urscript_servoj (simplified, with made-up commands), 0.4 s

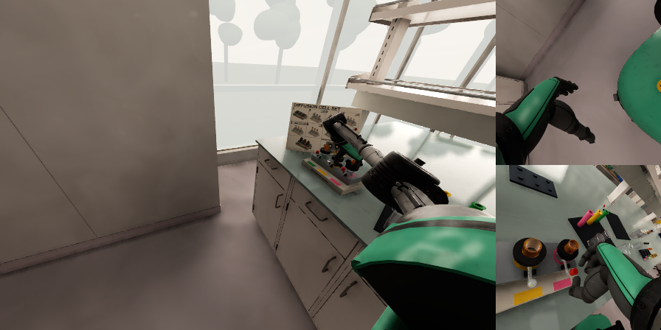R joints 71 63 -47 39 31 -105 104, 393 -733 956, 0 0 -100, -75 -66 0, 12, tips 18 28 106, 17 67 108, 6 43 74, -10 39 65, -21 39 60. L joints -26 10 1 62 3 -1 -4, 131 312 419, -13 16 -98, -99 7 14, 96, tips 15 12 123, 21 -106 124, 4 -106 125, -13 -107 122, -28 -104 102. Torso joints 264. Base. Head -32 28. Camera 124 -49 1338, 70 -47 -55, -53 -85 5
right: servoj([1.2458, 1.0949, -0.8195, 0.6805, 0.5391, -1.8388, 1.8115])
right: rq_move(222)
right: set_thumb([0.018, 0.028, 0.106])
right: set_index([0.017, 0.067, 0.108])
right: set_middle([0.006, 0.043, 0.074])
right: set_ring([-0.010, 0.039, 0.065])
right: set_little([-0.021, 0.039, 0.060])
left: servoj([-0.4472, 0.1661, 0.0107, 1.0757, 0.0608, -0.0185, -0.0715])
left: rq_move(0)
left: set_thumb([0.015, 0.012, 0.123])
left: set_index([0.021, -0.106, 0.124])
left: set_middle([0.004, -0.106, 0.125])
left: set_ring([-0.013, -0.107, 0.122])
left: set_little([-0.028, -0.104, 0.102])
set_torso([0.264])
set_base([0.000, 0.000, 0.0000])
set_head([-0.5578, 0.4897])

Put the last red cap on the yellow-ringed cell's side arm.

right: servoj([1.2803, 1.1535, -0.8002, 0.7613, 0.5166, -1.8768, 1.8019])
right: set_index([0.017, 0.066, 0.108])
right: set_middle([0.006, 0.043, 0.075])
right: set_ring([-0.010, 0.040, 0.066])
right: set_little([-0.021, 0.040, 0.059])
